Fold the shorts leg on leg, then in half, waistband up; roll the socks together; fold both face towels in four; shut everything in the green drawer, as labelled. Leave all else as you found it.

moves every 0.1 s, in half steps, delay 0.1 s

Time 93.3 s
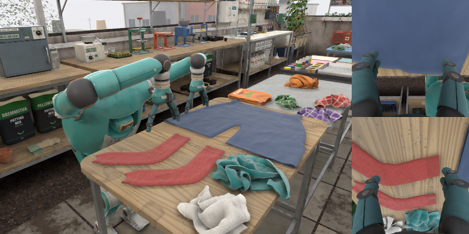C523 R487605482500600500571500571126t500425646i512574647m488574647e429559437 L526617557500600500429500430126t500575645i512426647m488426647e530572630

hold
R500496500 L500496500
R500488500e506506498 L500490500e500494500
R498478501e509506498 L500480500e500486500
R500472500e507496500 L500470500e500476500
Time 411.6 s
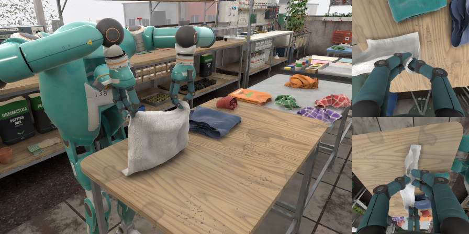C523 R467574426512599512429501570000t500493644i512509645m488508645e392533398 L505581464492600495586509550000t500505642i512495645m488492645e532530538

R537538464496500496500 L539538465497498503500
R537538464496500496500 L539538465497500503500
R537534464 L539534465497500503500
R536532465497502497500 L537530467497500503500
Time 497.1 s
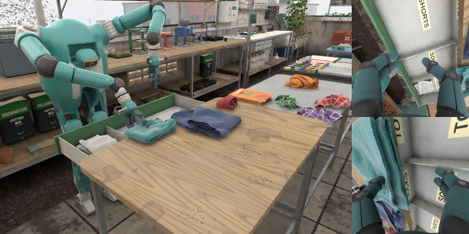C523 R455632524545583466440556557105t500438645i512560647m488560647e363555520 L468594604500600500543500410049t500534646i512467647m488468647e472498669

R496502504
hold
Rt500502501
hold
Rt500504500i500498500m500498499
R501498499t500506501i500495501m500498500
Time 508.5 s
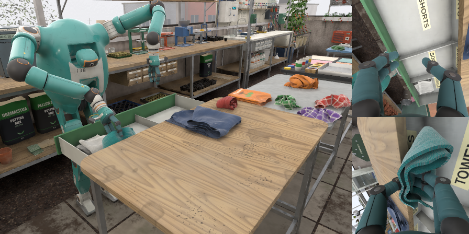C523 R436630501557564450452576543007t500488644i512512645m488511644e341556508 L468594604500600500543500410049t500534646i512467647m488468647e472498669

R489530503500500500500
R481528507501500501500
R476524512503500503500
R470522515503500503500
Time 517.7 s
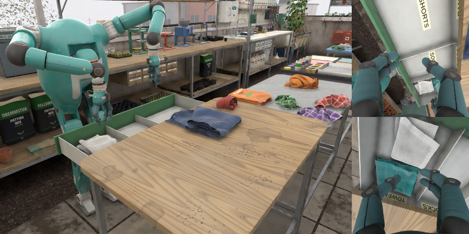C523 R413622524499600496534504594038t500473645i512527646m488527647e346542506 L468594604500600500543500410049t500534646i512467647m488468647e472498669

R493538521504522499500t500504500i500495500m500495500
R495532518501520499500t500503501
R495528515501516499500t500501502i500498501m500497501
R497524514503514500500t500503501i500496501m500496501
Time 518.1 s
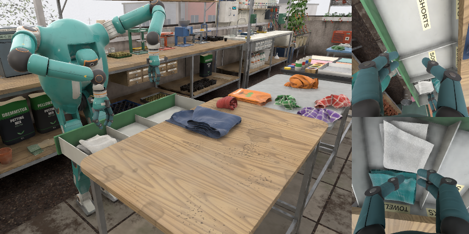C523 R412630528499600498549502587026t500479645i512522646m488522646e346547507 L468594604500600500543500410049t500534646i512467647m488468647e472498669

R498520510503512500500t500504500i500496500m500495500
R498514507501508499500i500495500m500496500
R497510506501506499500t500506498i500496498m500495498
R497506503t500501500i500498500m500499500
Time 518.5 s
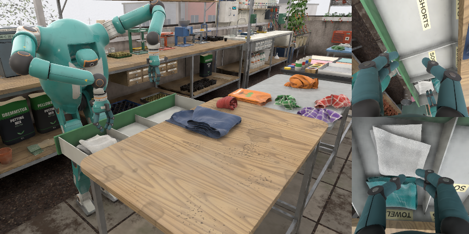C523 R411633531500600500555500583018t500483645i512517647m488517647e345549508 L468594604500600500543500410049t500534646i512467647m488468647e472498669

R500502500500502500500
Rt500498501
hold
R499502501
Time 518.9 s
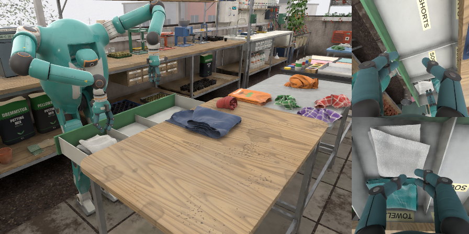C523 R411634531500600500557500582016t500483645i512516647m488516647e345549508 L468594604500600500543500410049t500534646i512467647m488468647e472498669

R496508504500502500500
R493516504
R490522504500504500500
R490526504500506500500
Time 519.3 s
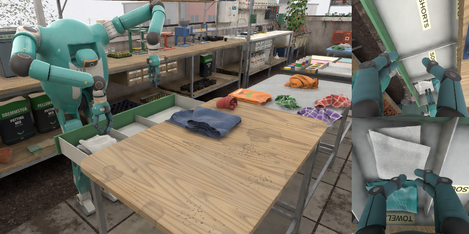C523 R409637532500600500558500581016t500483645i512516647m488516647e345551508 L468594604500600500543500410049t500534646i512467647m488468647e472498669

R489528505500508500500
R487530507500508500500t500499500i500501500
R490534504500506500500
R493534501500504500500t500498500m500501500
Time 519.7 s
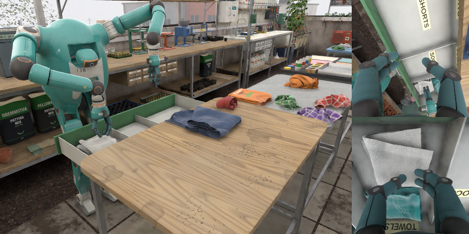C523 R407644533500600500563500578017t500483645i512517647m488516647e344555509 L468594604500600500543500410049t500534646i512467647m488468647e472498669

R494534500t500499500
R494528500
R489518500
R482506498
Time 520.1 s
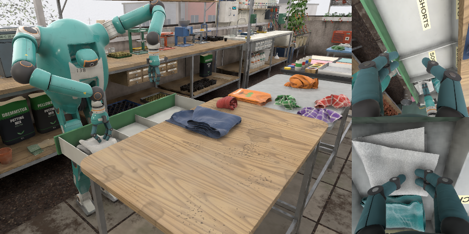C523 R405650533500600500563500578019t500482645i512517647m488517647e343559510 L468594604500600500543500410049t500534646i512467647m488468647e472498669

R473502492
R468500492e475490488
R469500491500502500500e475488488
R475500494
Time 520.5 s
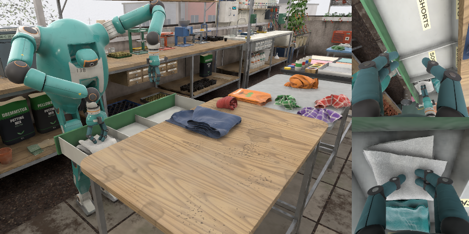C523 R399650531500600500564500577019t500482645i512517647m488517647e338557507 L468594604500600500543500410049t500534646i512467647m488468647e472498669

R479502495
R482500495
R485500495
R487500496
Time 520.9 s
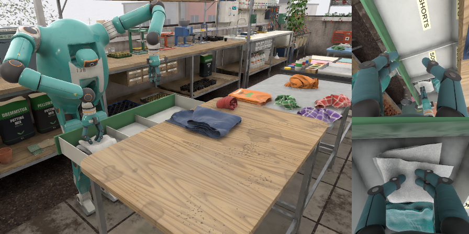C523 R395650530500600500564500577019t500482645i512517647m488517647e334557506 L468594604500600500543500410049t500534646i512467647m488468647e472498669

R490500496
R492500497
hold
hold
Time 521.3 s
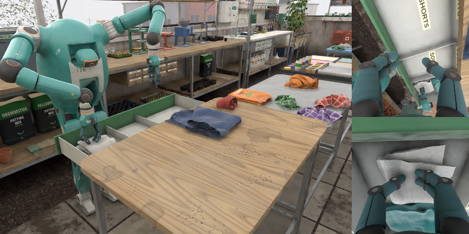C523 R393650530500600500564500577019t500482645i512517647m488517647e332556506 L468594604500600500543500410049t500534646i512467647m488468647e472498669

hold
R500488500500498500500t500499500i500501500m500501500
R503476500t500498500i500502500
R504468499500496500500
R504466499500496500500t500498500i500502500m500502500
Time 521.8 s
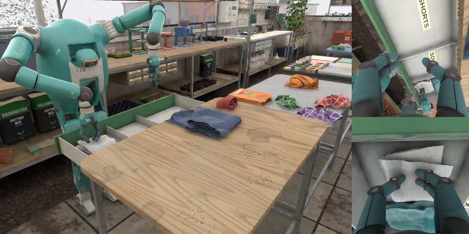C523 R393647530500600500563500578021t500480646i512518647m488518647e332554505 L468594604500600500543500410049t500534646i512467647m488468647e472498669

R503462497500496500500
R504458499500494500500t500497500i500503500m500504500
R507454499500490500500i500503500
R510452499499486501500t500497500i500504500m500504500
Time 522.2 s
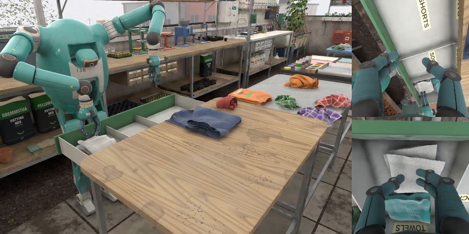C523 R394638529500600500559500581026t500478646i512521647m488521647e332548503 L468594604500600500543500410049t500534646i512467647m488468647e472498669

R513448499496480501500t500496500i500505500m500505500
R513446499493474501500m500503500
R516442499493472501500t500493500i500506500m500506500e517458497
R520440500494472503500t500496500i500503500m500503500
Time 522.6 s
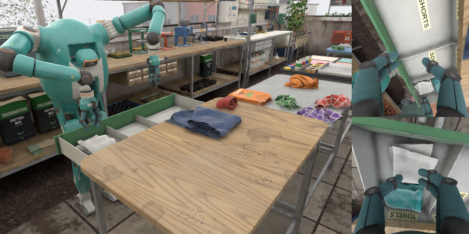C523 R397626529500600496545503589034t500474646i512525647m488525647e334541503 L468594604500600500543500410049t500534646i512467647m488468647e472498669

R521440502494470503500t500492500i500507500m500508500
R523442503493468501500t500497500i500503500m500503500
R523446503493470501500t500492500i500509500m500509500
R525450503494470503500t500497500i500504500m500503500
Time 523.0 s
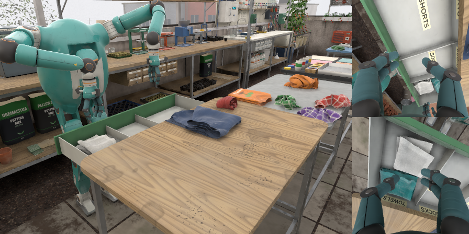C523 R402613529500600491523508597047t500467646i512531647m488531647e338533503 L468594604500600500543500410049t500534646i512467647m488468647e472498669

R527458505494472503500t500491500i500509500m500509500
R525464503494474503500t500497500i500503500m500503500
R524470505494476500500t500492500i500508500m500508500
R523476503494478500500t500497500i500503500m500504500
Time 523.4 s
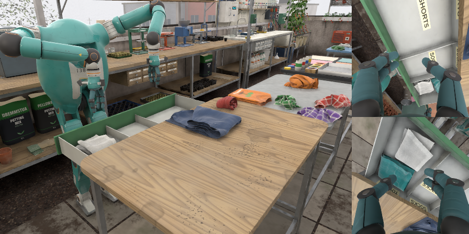C523 R408604530501599487502513599060t500461646i512538647m488538647e343528505 L468594604500600500543500410049t500534646i512467647m488468647e472498669

R521480505496482501500t500493500i500507500m500507500
R518484505497484500500t500497500i500504500m500504500
R516490502497486500500t500495500i500505500m500505500
R513492502497490500500t500496500i500504500m500504500
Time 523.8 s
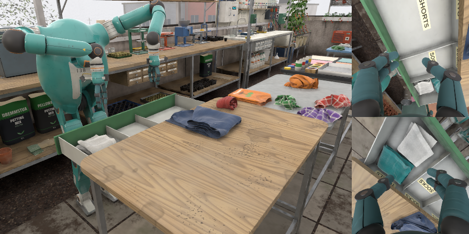C523 R412600531503599485489516598072t500455646i512544647m488544647e346527506 L468594604500600500543500410049t500534646i512467647m488468647e472498669

R511494503499492501500
R510496502499492501500
hold
hold
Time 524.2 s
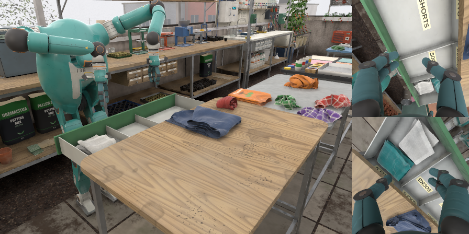C523 R414599531503599483482517597079t500451646i512547647m488547647e348526507 L468594604500600500543500410049t500534646i512467647m488468647e472498669

R500500500
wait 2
B501502500
B502506500
B504511500
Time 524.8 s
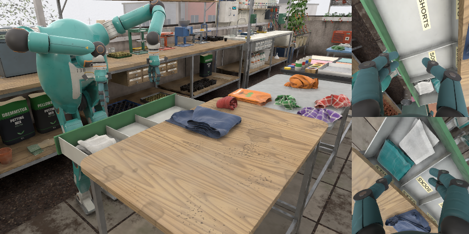C523 R415599531503599483482517597079t500451646i512547647m488547647e349526508 L469594604500600500543500410049t500534646i512467647m488468647e473498670

B505516500
B507521499
B508525499
B509527500
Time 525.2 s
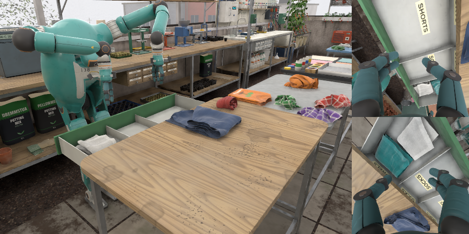C523 R422599535503599483483517597079t500451646i512547647m488547647e357526512 L476594608500600500543500410049t500534646i512467647m488468647e481498674

B509530500
B510532499
B511535499
B512536499
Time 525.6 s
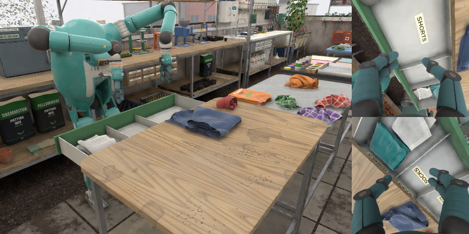C523 R434599542503599483483517597079t500451646i512547647m488547647e370526519 L488594614500600500543500410049t500534646i512467647m488468647e494498681

B512537499
B512537499
B512536500
B511535500
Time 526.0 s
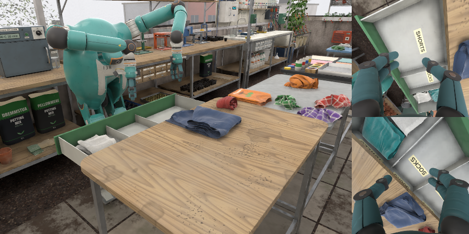C523 R449599549503599483483517597079t500451646i512547647m488547647e385526527 L504594622500600500543500410049t500534646i512467647m488468647e509498688

B511534499
B510532499
B509529500
B508525500
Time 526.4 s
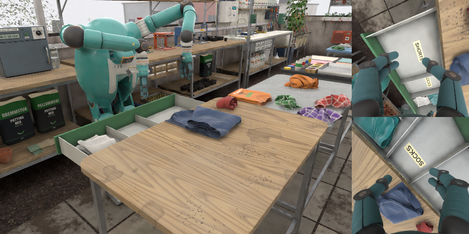C523 R463599557503599483483517597079t500451646i512547647m488547647e398526534 L518594629500600500543500410049t500534646i512467647m488468647e523498695

B507522499
B506518499
B505514500
B503509500
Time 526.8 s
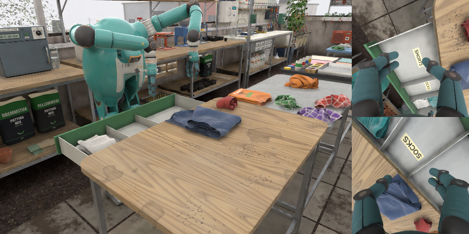C523 R471599561503599483483517597079t500451646i512547647m488547647e406526538 L526594633500600500543500409049t500534646i512467647m488468647e530498699

B501504500
hold
hold
hold
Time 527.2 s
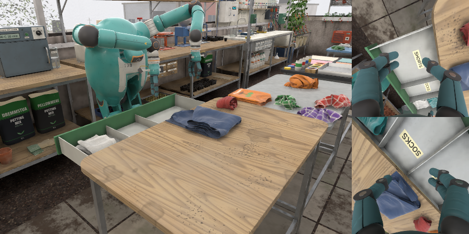C523 R472599562503599483483517597079t500451646i512547647m488547647e406526538 L527594634500600500543500410049t500534646i512467647m488468647e531498700

hold
hold
hold
R499500499 Lm500499500
